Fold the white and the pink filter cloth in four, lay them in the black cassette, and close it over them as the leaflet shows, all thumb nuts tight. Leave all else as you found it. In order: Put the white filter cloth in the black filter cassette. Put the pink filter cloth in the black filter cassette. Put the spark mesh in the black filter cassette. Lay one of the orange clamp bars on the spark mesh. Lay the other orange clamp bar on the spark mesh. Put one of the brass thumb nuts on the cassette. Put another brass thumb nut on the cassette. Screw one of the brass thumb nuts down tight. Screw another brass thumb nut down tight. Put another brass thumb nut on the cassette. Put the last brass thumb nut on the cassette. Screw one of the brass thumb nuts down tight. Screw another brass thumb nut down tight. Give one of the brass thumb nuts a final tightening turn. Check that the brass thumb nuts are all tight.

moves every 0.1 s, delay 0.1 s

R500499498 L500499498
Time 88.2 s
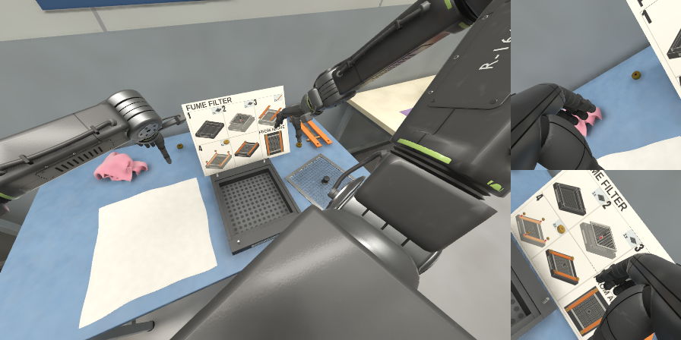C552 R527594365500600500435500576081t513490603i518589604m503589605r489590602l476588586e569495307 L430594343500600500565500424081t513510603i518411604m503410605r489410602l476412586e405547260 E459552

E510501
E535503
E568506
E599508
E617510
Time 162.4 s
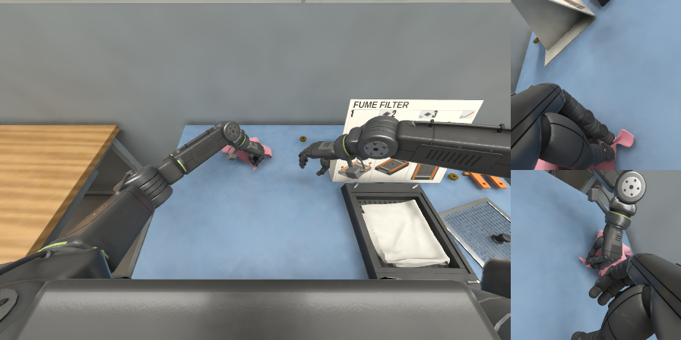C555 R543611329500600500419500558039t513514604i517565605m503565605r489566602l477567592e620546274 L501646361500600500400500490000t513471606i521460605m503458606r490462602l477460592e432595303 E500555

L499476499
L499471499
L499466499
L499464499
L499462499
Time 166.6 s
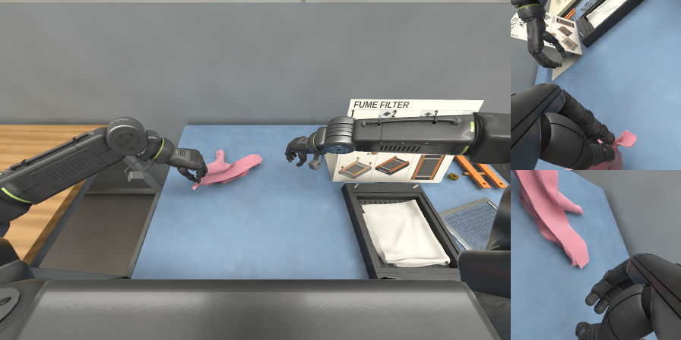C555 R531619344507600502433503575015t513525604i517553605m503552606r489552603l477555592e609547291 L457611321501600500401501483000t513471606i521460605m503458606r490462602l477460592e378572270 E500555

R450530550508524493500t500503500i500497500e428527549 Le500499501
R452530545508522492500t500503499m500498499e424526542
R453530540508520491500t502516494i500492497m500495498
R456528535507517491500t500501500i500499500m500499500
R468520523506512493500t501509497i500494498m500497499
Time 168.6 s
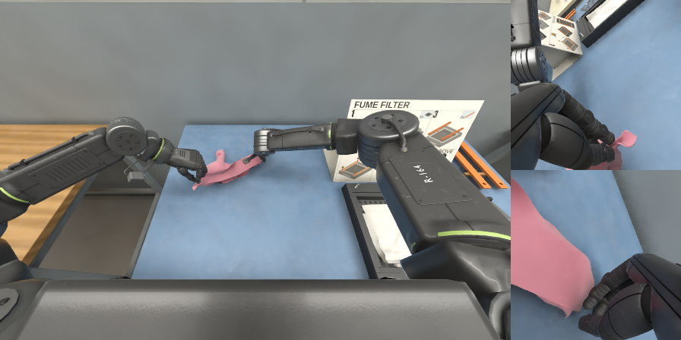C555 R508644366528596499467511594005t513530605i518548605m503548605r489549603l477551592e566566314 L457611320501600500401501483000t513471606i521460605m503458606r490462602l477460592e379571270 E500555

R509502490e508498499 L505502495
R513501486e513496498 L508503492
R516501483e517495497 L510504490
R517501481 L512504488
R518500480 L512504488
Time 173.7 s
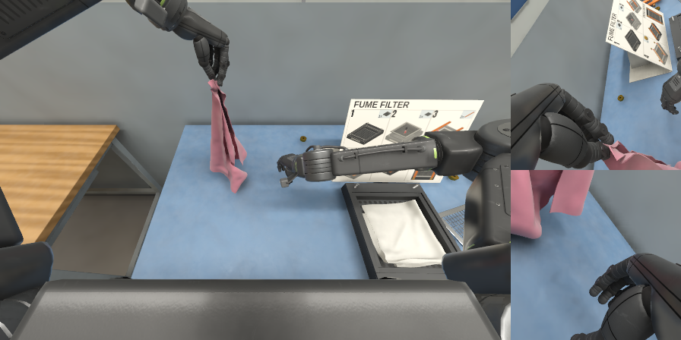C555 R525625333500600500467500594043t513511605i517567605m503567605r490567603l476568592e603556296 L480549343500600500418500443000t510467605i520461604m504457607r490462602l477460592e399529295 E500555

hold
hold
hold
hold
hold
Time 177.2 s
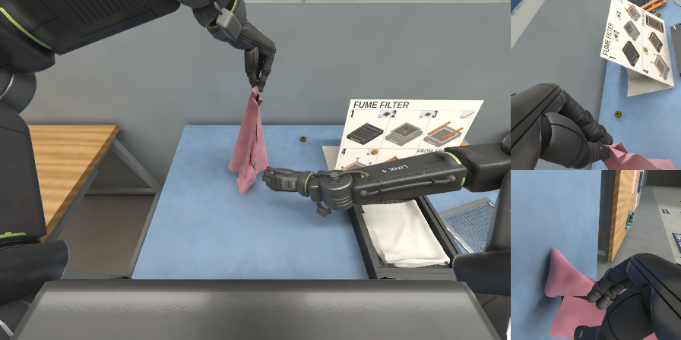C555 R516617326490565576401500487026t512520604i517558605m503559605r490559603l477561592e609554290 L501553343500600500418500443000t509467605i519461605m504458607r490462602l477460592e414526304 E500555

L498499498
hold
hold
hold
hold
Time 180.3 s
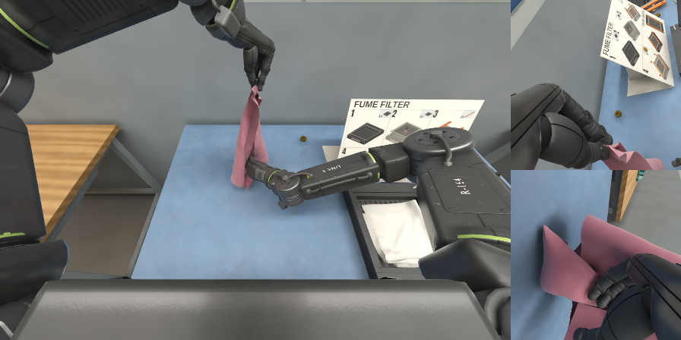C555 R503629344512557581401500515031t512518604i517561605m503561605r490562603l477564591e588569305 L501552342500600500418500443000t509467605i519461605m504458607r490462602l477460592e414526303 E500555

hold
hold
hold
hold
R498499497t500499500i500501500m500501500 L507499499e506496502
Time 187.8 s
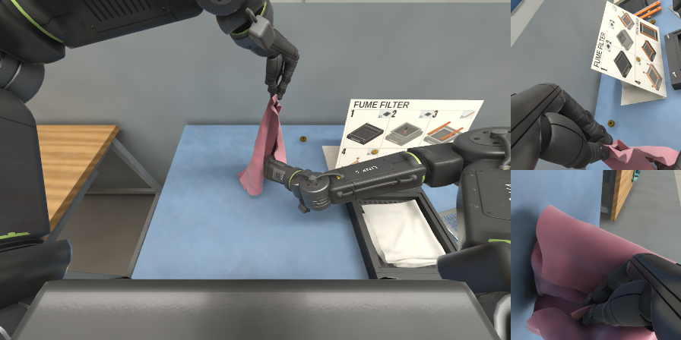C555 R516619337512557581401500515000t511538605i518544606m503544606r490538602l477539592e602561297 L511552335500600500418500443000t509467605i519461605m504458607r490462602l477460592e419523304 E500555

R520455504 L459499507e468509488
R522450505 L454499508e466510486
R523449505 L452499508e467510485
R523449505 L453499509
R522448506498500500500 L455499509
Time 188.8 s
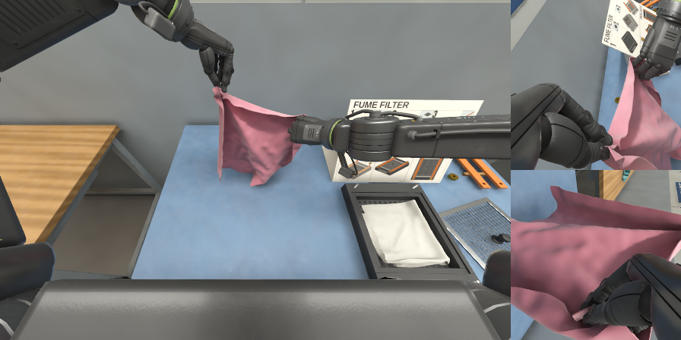C555 R532583342511568572401503512000t511538605i518544606m503544606r490538602l477539592e615529277 L480552342501600500417501445000t509467605i519461605m504458607r490462602l477460592e397531294 E500555

R507441511473496504500e492479498 L474499507500504501500
R507441510472495504500i498487495 L474499508500504500500
R506441509470493504500 L473499508500504500500
R507442508470493504500l500499500 L472499508500503500500e490503491
R505453505476494504500 L477499506t506478491e493498492
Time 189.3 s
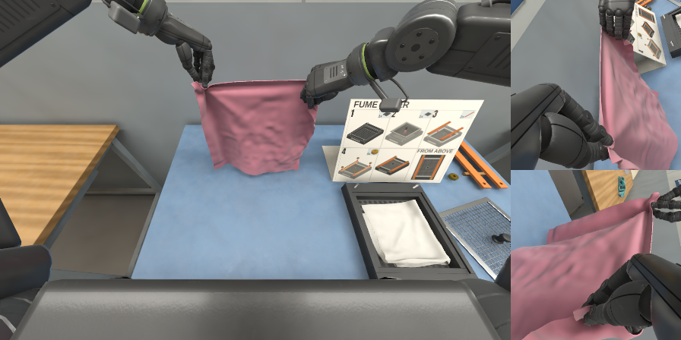C555 R535563346506588546400503507000t510538605i516544606m503544606r490538602l477541592e612523277 L471552345501600500414501449000t509466605i519461605m505455608r490462602l477460592e394534292 E500555

R503471502484496503500 L485499502500501501500m499514493
R502486500 L492500500
hold
hold
hold
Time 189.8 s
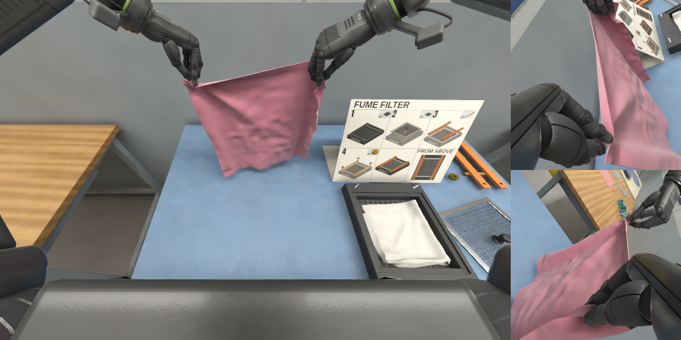C555 R536551346500596527400500500000t509538605i516544606m503544606r490539603l480544593e607521282 L465552347501600500413501451000t508461603i520458605m502457607r490462602l477460592e392533290 E500555

hold
hold
hold
hold
hold
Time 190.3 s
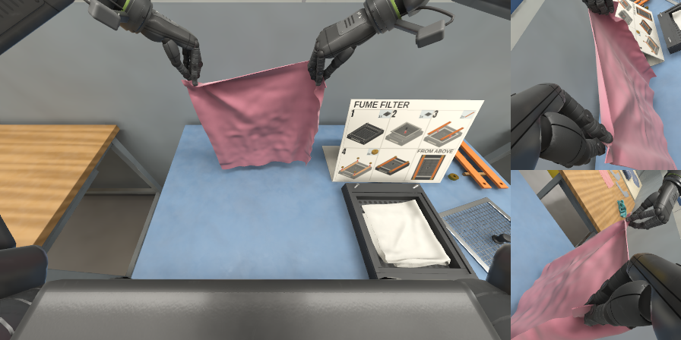C555 R536551346500596526400500500000t509538605i516544606m503544606r490539603l480544593e607520282 L465552347501600500413500450000t508461603i520458605m501457607r490462602l477460592e392533290 E500555

hold
hold
hold
hold
hold
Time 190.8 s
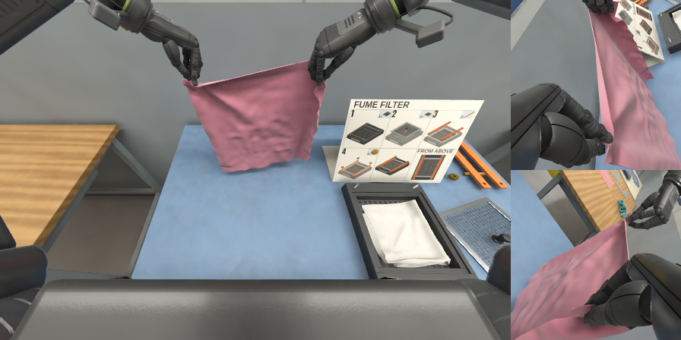C555 R536551346500596526400500500000t509538605i516544606m503544606r490539603l480544593e607520282 L465552347501600500413500450000t508461603i520458605m501457607r490462602l477460592e392533290 E500555

hold
hold
hold
hold
hold
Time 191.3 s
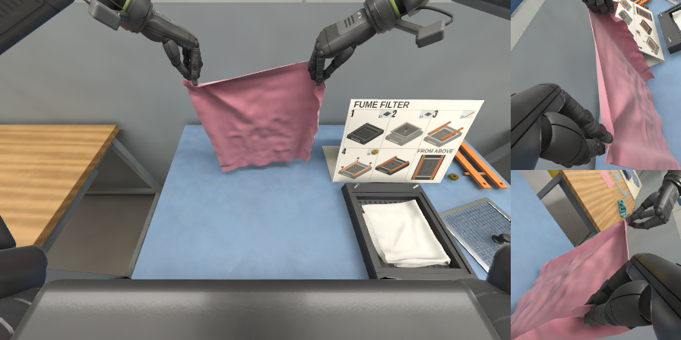C555 R536551346500596526400500500000t509538605i516544606m503544606r490539603l480544593e607520282 L465552347500600500413500450000t508461603i520458605m501457607r490462602l477460592e392533290 E500555

hold
hold
hold
hold
hold
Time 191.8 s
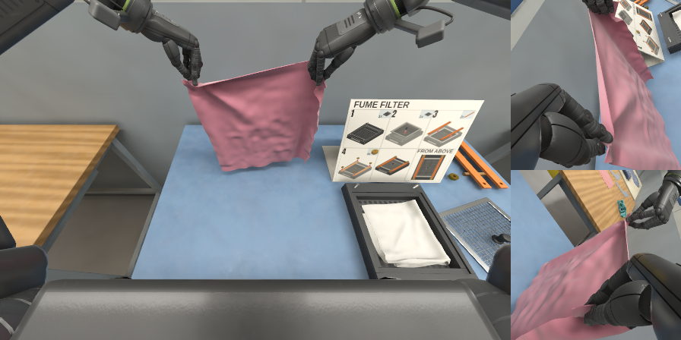C555 R536551346500596526400500500000t509538605i516544606m503544606r490539603l480544593e607520282 L465552347501600500413500450000t508461603i520458605m501457607r490462602l477460592e392533290 E500555

hold
hold
hold
hold
hold
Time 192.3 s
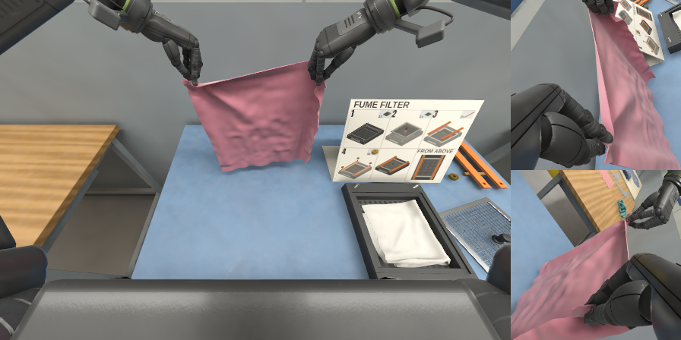C555 R536551346500596526400500500000t509538605i516544606m503544606r490539603l480544593e607520282 L465552347501600500413500450000t508461603i520458605m501457607r490462602l477460592e392533290 E500555

hold
hold
hold
hold
hold
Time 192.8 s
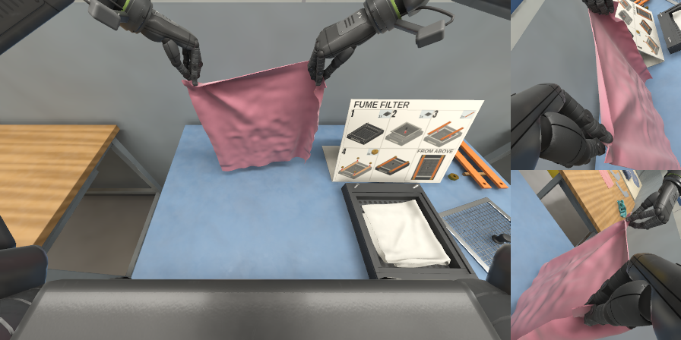C555 R536551346500596526400500500000t509538605i516544606m503544606r490539603l480544593e607520282 L465552347501600500413500450000t508461603i520458605m501457607r490462602l477460592e392533290 E500555

hold
hold
hold
hold
hold
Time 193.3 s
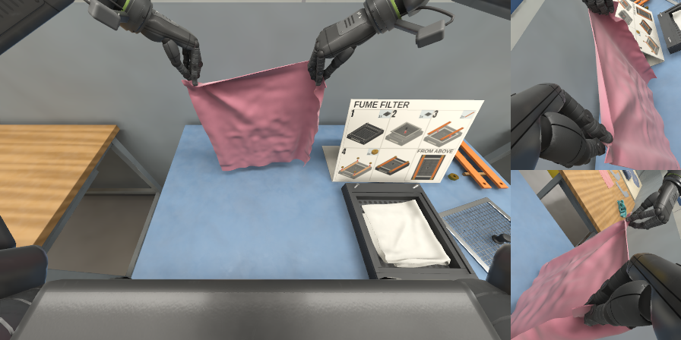C555 R536551346500596526400500500000t509538605i516544606m503544606r490539603l480544593e607520282 L465552347501600500413500450000t508461603i520458605m501457607r490462602l477460592e392533290 E500555

hold
hold
hold
hold
hold
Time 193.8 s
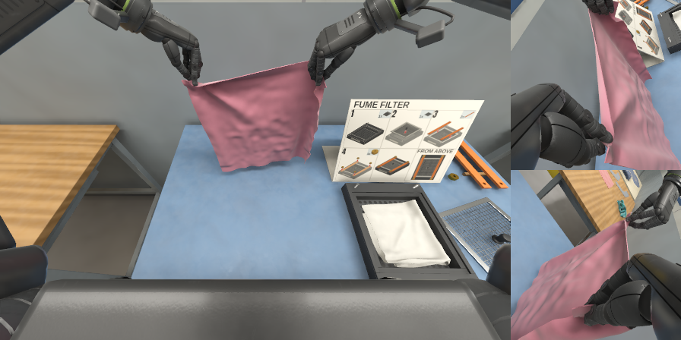C555 R536551346500596526400500500000t509538605i516544606m503544606r490539603l480544593e607520282 L465552347501600500413500450000t508461603i520458605m501457607r490462602l477460592e392533290 E500555

hold
hold
hold
hold
hold
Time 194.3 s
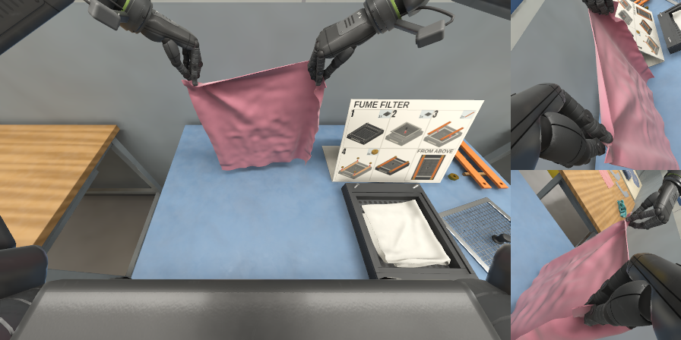C555 R536551346500596526400500500000t509538605i516544606m503544606r490539603l480544593e607520282 L465552347501600500413500450000t508461603i520458605m501457607r490462602l477460592e392533290 E500555

hold
hold
hold
hold
hold
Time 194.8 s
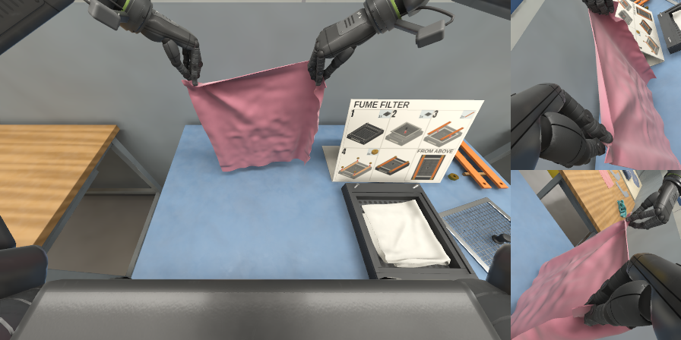C555 R536551346500596526400500500000t509538605i516544606m503544606r490539603l480544593e607520282 L465552347501600500413500450000t508461603i520458605m501457607r490462602l477460592e392533290 E500555

hold
hold
hold
hold
hold
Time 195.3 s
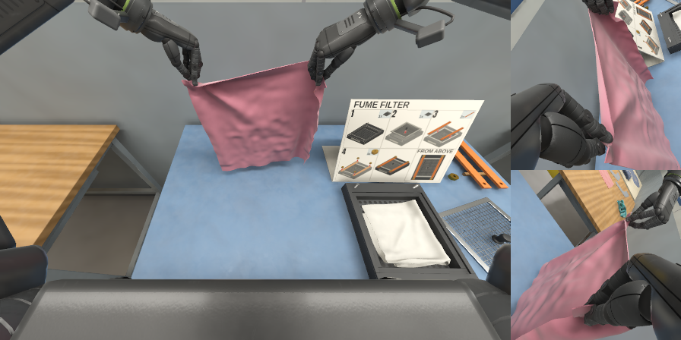C555 R536551346500596526400500500000t509538605i516544606m503544606r490539603l480544593e607520282 L465552347501600500413500450000t508461603i520458605m501457607r490462602l477460592e392533290 E500555

hold
hold
hold
hold
hold
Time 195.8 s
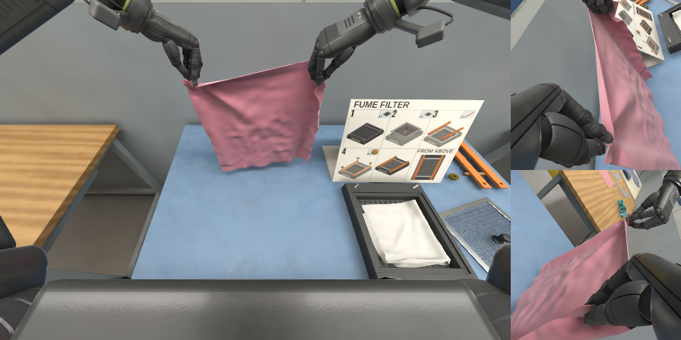C555 R536551346500596526400500500000t509538605i516544606m503544606r490539603l480544593e607520282 L465552347501600500413500450000t508461603i520458605m501457607r490462602l477460592e392533290 E500555

hold
hold
hold
R501504499502499500500 L500502498500505500500
R499506499503496500500 L502504498500510500500
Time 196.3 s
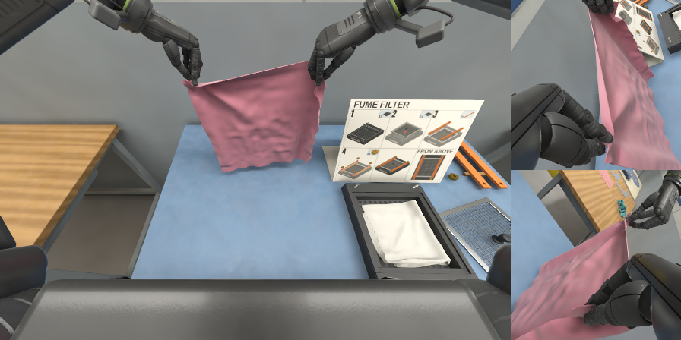C555 R536551346500596526400500500000t509538605i516544606m503544606r490539603l480544593e607520282 L465552347501600500413500450000t508461603i520458605m501457607r490462602l477460592e392533290 E500555

R498508499505494501500 L503506498500514500500e504502505
R497508499505493501500 L504507499500515500500e506499506
R497508499505493501500 L505507499500516500500e506497505
R496508498505493500500 L505506499501515500500e507502508
L504504498501511500500e506502507
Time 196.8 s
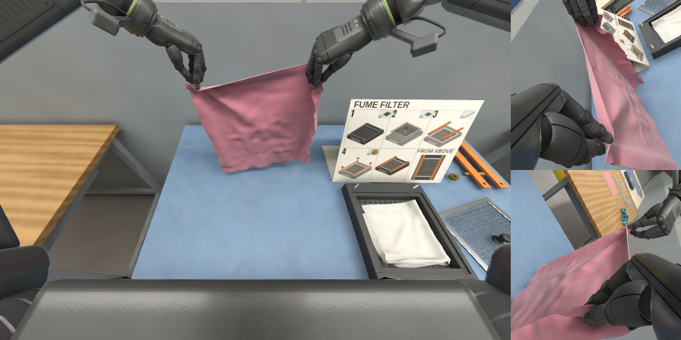C555 R534553346497595532400499492000t509538605i516544606m503544606r490539602l481541592e608522282 L466554347501600500406501465000t508461603i519458605m502457607r490462602l477460592e394534291 E500555

hold
hold
hold
hold
R500500499 L500499499
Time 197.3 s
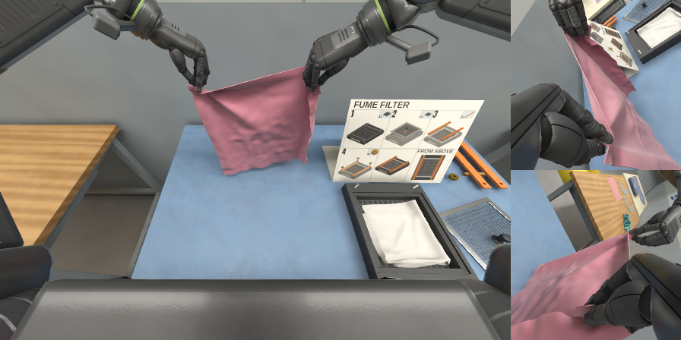C555 R534555346496594534401500488000t509538605i516544606m503544606r490539602l480540592e608523283 L467555347501600500403501474000t508461603i519459605m502457607r490462602l477460592e395534293 E500555

hold
hold
B497499500
B488496500
B475491500
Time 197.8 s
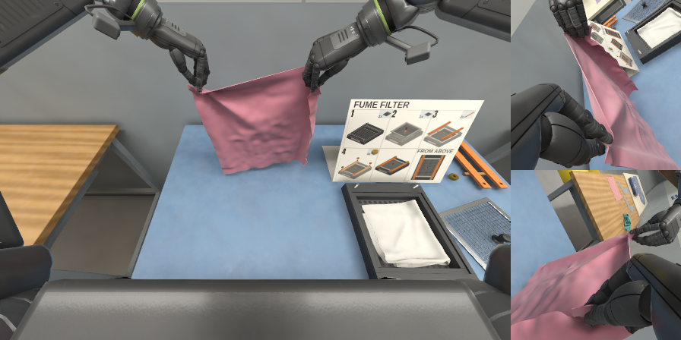C555 R534555346496594534401500488000t509538605i516544606m503544606r490539602l480540592e608523282 L467555347501600500403501474000t508461603i519459605m502457607r490462602l477460592e395534292 E500555

B461486500
B451482500
B446480500
B446480500
B449482500
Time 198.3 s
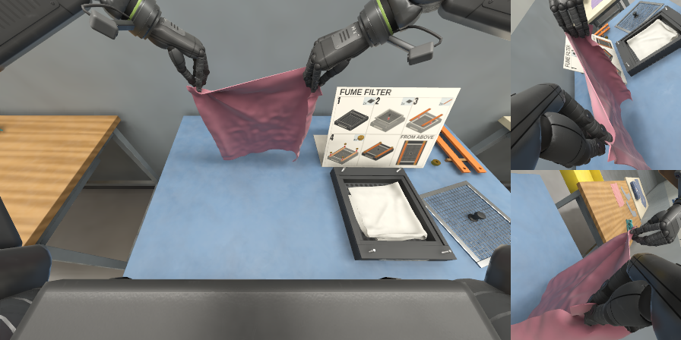C555 R534555346496594535401500488000t509538605i516544606m503544606r490539602l479540592e609524280 L467554347501600501403501474000t508461603i519459605m502457607r490462602l477460592e395534291 E500555

B456484500
B467488500
B482493500
hold
hold
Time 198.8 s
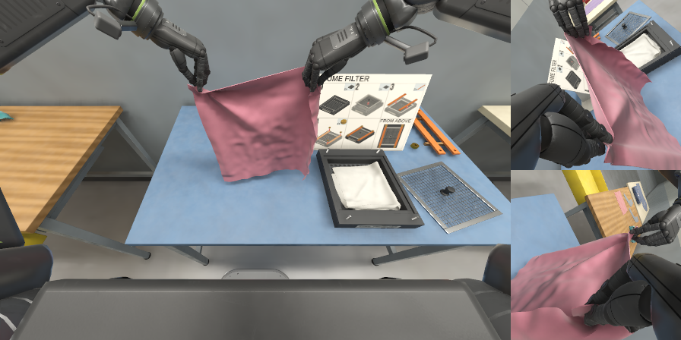C555 R533555347496594535401500488000t509538605i516544606m503544606r490539602l480540592e607524285 L467555348500600501403501474000t508461603i519459605m502457607r490462602l477460592e394534295 E500555

hold
hold
hold
hold
hold
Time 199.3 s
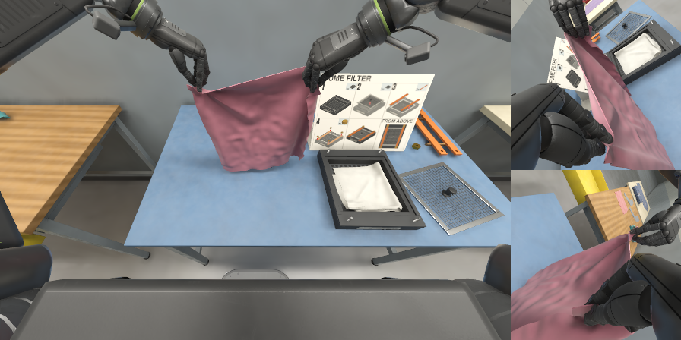C555 R534555346496594534401500488000t509538605i516544606m503544606r490539602l479540592e608523283 L467555347501600500403501474000t508461603i519459605m502457607r490462602l477460592e395534293 E500555

hold
hold
hold
hold
hold
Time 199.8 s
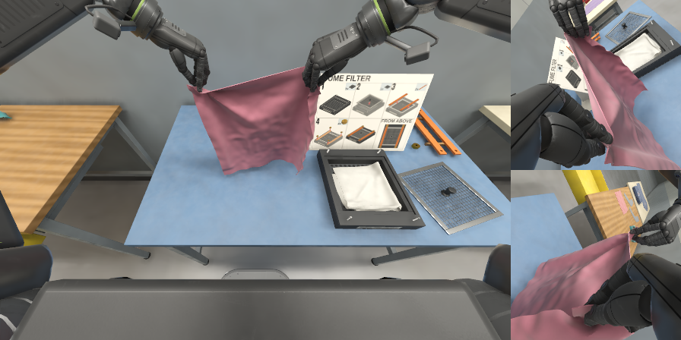C555 R534555346496594534401500488000t509538605i516544606m503544606r490539602l479540592e608523282 L467555347501600500403501474000t508461603i519459605m502457607r490462602l477460592e395534293 E500555

hold
hold
hold
hold
hold
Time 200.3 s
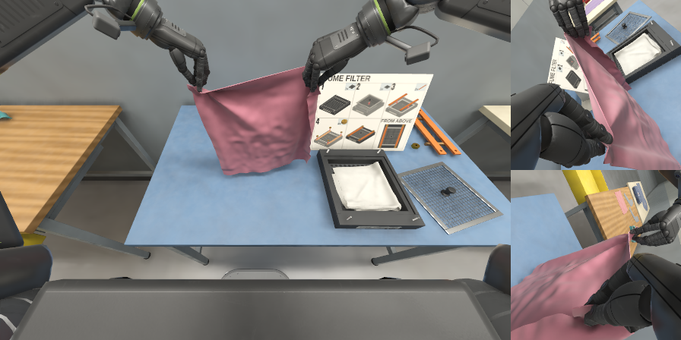C555 R534555346496594534401500488000t509538605i516544606m503544606r490539602l479540592e608524283 L467555347501600500403501474000t508461603i519459605m502457607r490462602l477460592e395534293 E500555

hold
hold
hold
hold
hold
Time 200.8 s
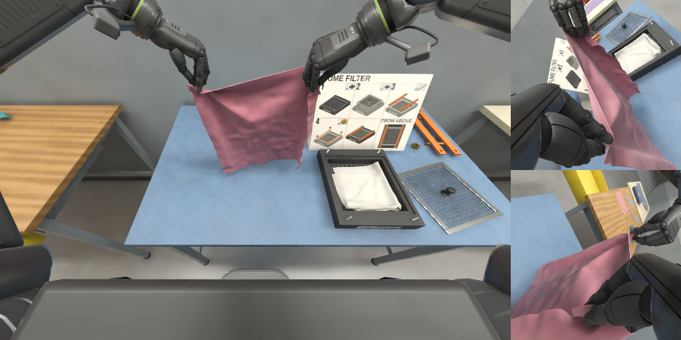C555 R534555346496594534401500488000t509538605i516544606m503544606r490539602l479540592e608524283 L467555347501600500403501474000t508461603i519459605m502457607r490462602l477460592e395534293 E500555

hold
hold
hold
hold
hold
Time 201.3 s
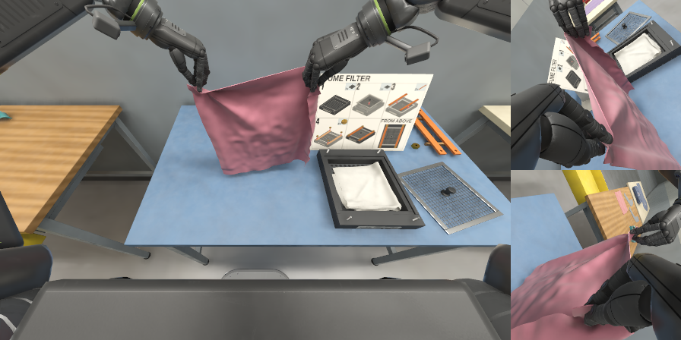C555 R534555346496594534401500488000t509538605i516544606m503544606r490539602l479540592e608524283 L467555347501600500403501474000t508461603i519459605m502457607r490462602l477460592e395534293 E500555

hold
hold
hold
hold
hold
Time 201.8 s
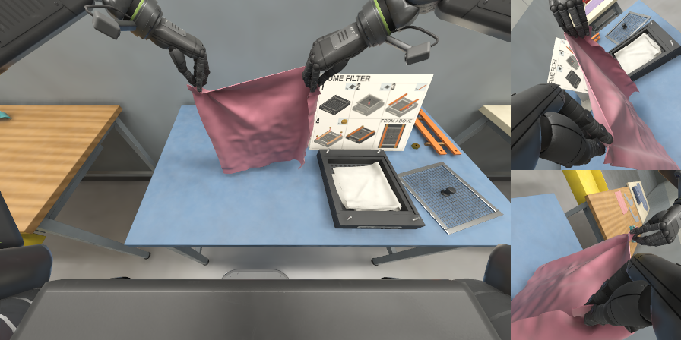C555 R534555346496594534401500488000t509538605i516544606m503544606r490539602l479540592e608524283 L467555347501600500403501474000t508461603i519459605m502457607r490462602l477460592e395534293 E500555

hold
hold
hold
hold
hold
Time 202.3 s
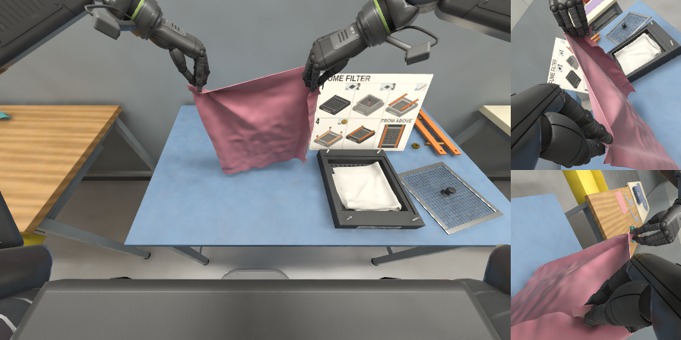C555 R534555346496594534401500488000t509538605i516544606m503544606r490539602l479540592e608524283 L467555347501600500403501474000t508461603i519459605m502457607r490462602l477460592e395534293 E500555

hold
hold
hold
hold
hold
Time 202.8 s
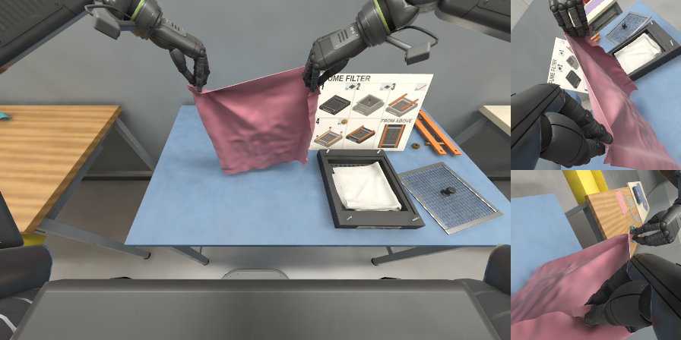C555 R534555346496594534401500488000t509538605i516544606m503544606r490539602l479540592e608524283 L467555347501600500403501474000t508461603i519459605m502457607r490462602l477460592e395534293 E500555

hold
hold
hold
hold
hold
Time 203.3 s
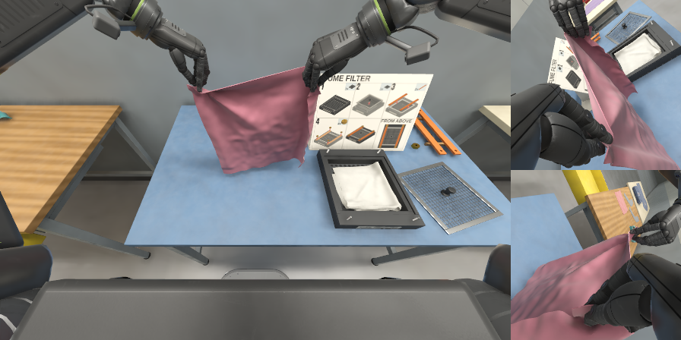C555 R534555346496594534401500488000t509538605i516544606m503544606r490539602l479540592e608524283 L467555347501600500403501474000t508461603i519459605m502457607r490462602l477460592e395534293 E500555

hold
hold
hold
hold
hold
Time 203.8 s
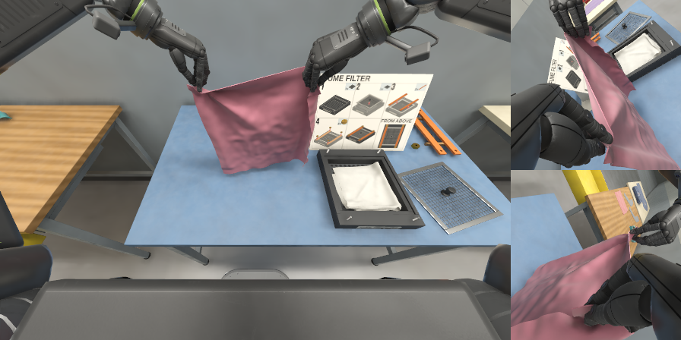C555 R534555346496594534401500488000t509538605i516544606m503544606r490539602l479540592e608524283 L467555347501600500403501474000t508461603i519459605m502457607r490462602l477460592e395534293 E500555

hold
hold
hold
hold
hold
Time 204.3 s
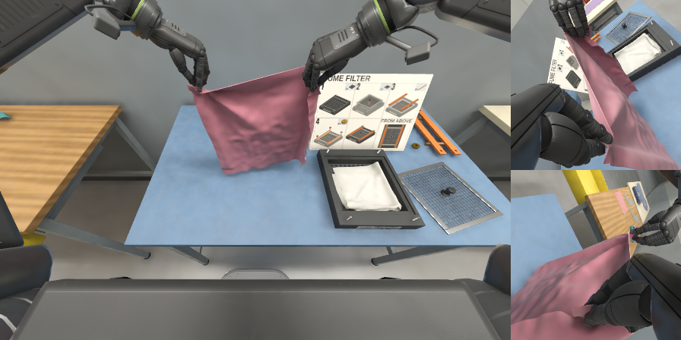C555 R534555346496594534401500488000t509538605i516544606m503544606r490539602l479540592e608524283 L467555347501600500403501474000t508461603i519459605m502457607r490462602l477460592e395534293 E500555

hold
hold
R498499477 L499499481
R495499456 L498499464
R493499439e519500472 L497499450
R493501434e519501471 L496501446
